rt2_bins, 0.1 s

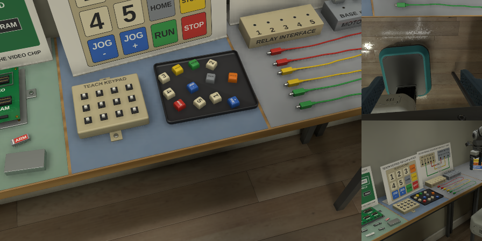R 356 -177 252, 0 0 -100, 0 -100 0, 110. Camera 89 281 685, 55 -17 -82, -33 -94 -2

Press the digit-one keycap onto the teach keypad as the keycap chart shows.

0 128 128 128 128 128 128 93
